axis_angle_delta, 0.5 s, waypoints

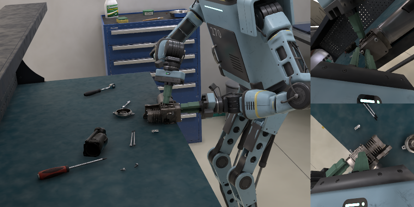R 411 125 91, 31 30 -90, 72 -70 2, 0. L 353 162 61, 97 -23 0, -12 -53 -84, 17. Base. Camera 959 1721 697, -28 -90 -34, -95 32 -5

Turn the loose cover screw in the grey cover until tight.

right position: 0.0 0.0 -1.1; rotation: -0.63 0.77 -0.07 0.8
left position: 0.0 0.0 0.0; rotation: -0.98 0.22 -0.01 54.7; gripper: 1.8
base: 0.0 0.0 0.0
